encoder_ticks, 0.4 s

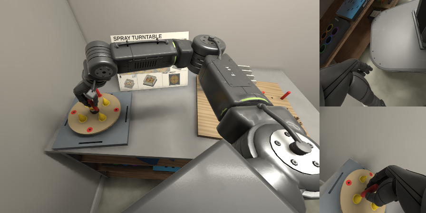R joints 89 32 -84 110 71 -64 35, 492 11 1021, 0 0 -100, 68 73 0, 7, tips 13 29 104, 20 49 105, 5 49 105, -8 36 48, -18 35 44. L joints 13 35 -106 61 -12 -19 64, 110 258 432, -30 35 -89, -57 68 46, 81, tips 13 10 103, 18 -89 104, 3 -90 105, -11 -90 102, -24 -88 86. Torso joints 712. Base. Head -32 52. Camera 117 -40 1375, 52 -33 -79, -53 -85 0
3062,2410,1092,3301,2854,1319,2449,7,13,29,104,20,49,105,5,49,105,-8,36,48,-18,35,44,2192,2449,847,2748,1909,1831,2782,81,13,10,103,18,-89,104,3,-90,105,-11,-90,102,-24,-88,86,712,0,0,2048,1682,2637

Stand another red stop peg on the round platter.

2993,2283,1038,3187,2794,1407,2395,0,14,36,102,19,45,104,5,47,104,-8,36,48,-18,35,44,2191,2447,848,2744,1907,1832,2783,81,13,10,103,18,-89,104,3,-90,105,-11,-90,102,-24,-88,86,713,0,0,2048,1682,2637
